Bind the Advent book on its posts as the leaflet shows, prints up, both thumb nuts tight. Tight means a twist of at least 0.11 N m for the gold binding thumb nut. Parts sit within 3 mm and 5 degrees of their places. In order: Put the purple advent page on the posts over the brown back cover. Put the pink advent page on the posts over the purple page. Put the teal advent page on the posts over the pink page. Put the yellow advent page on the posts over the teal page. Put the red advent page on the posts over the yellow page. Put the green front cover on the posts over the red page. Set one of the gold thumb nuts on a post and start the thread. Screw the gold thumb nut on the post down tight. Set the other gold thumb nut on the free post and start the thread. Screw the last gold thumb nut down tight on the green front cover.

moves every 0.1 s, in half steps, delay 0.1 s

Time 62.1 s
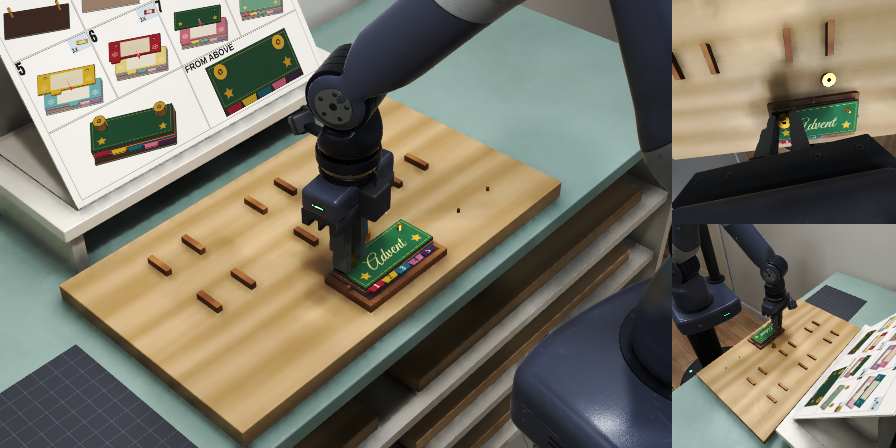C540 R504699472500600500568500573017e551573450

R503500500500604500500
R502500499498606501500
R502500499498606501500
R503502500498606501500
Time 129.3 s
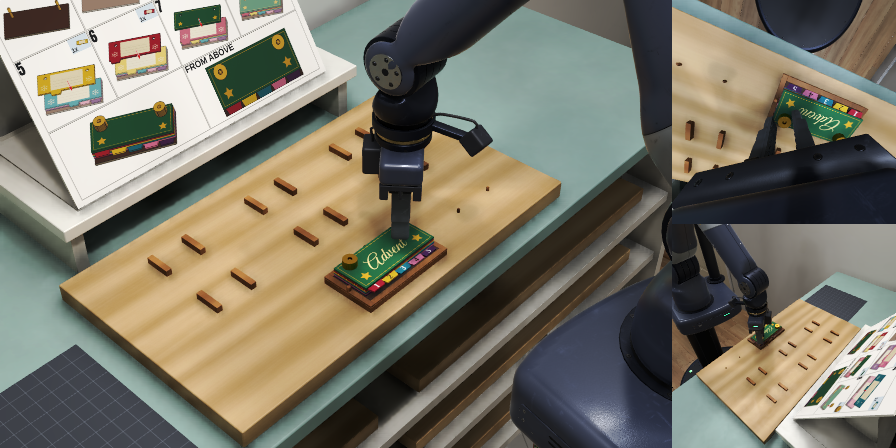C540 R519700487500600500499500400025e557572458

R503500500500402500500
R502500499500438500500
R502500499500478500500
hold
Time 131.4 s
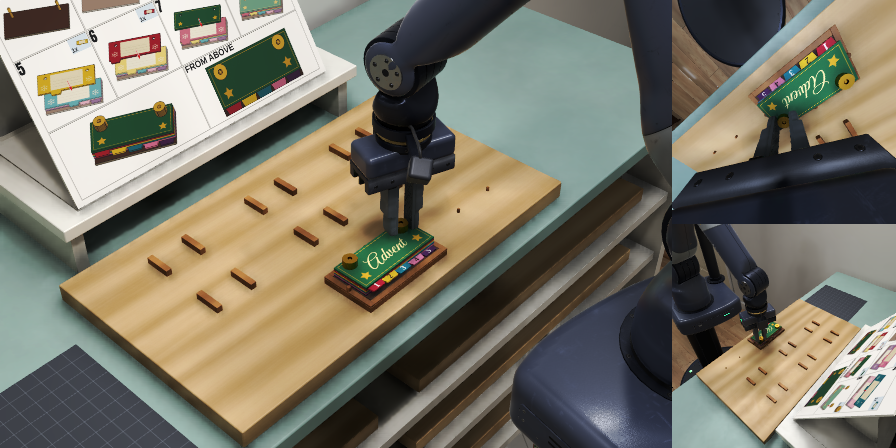C540 R520700487501600500406501467017e558571458

R503500500500610503500
R503500500498612501500
R503500500500614500500
R503500500500612500500
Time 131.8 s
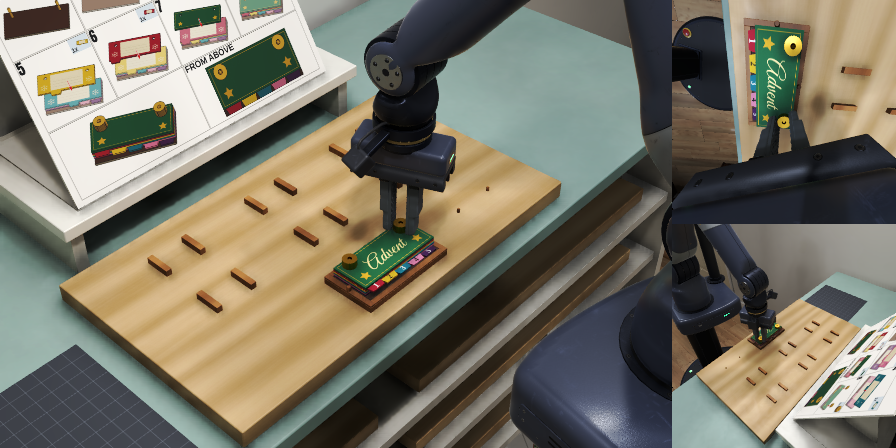C540 R520700487500600500417500556017e558571458

R502500499498612501500
R502500499500612503500
R502500499501604502500
R503500500500566500500
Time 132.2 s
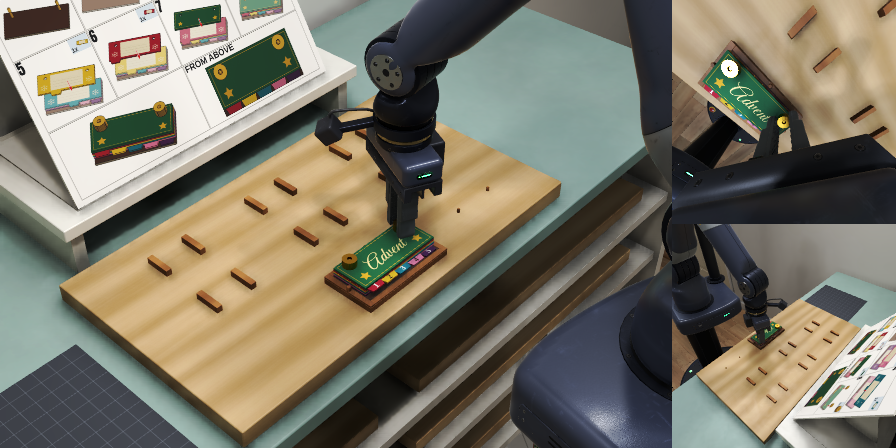C540 R520700487500600500475500597017e558571458

R503500500500524500500
hold
hold
R502500499500500500510
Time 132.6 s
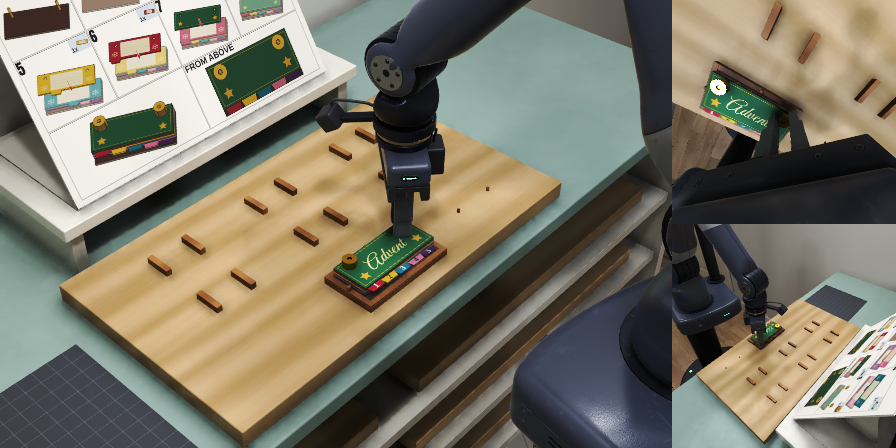C540 R520700487500600500494500600017e558571458

hold
hold
R501498502
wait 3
R502498499500500500473
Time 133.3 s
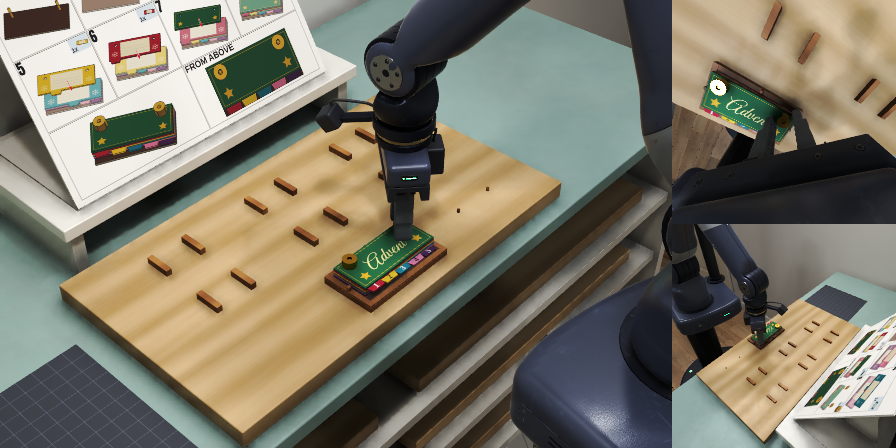C540 R520700487500600500494500600027e558572458

hold
hold
R503500500
hold
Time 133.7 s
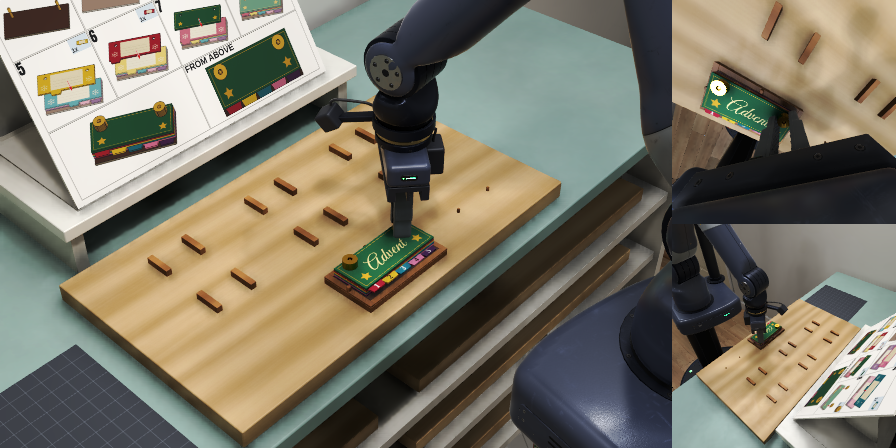C540 R520700487500600500494500600016e558571458

hold
R502500499500504500500
R502500499500508500500
hold
hold
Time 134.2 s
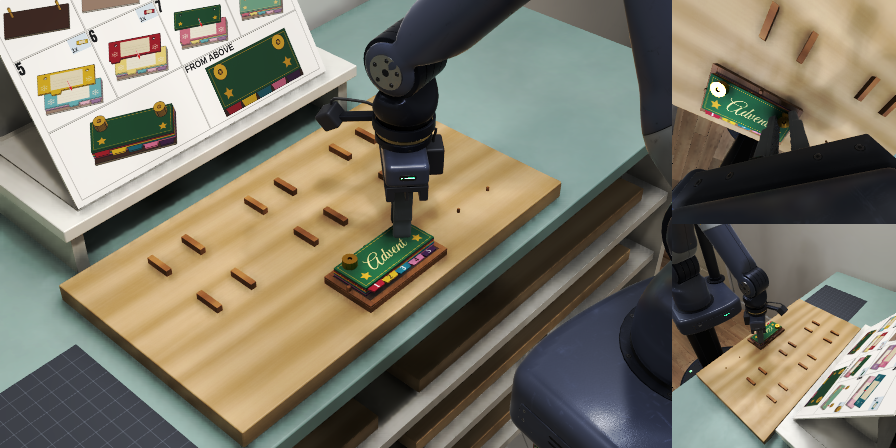C540 R520700487500600500498500600016e558571458

R503500500500504500500
hold
R503500500500504500500
hold
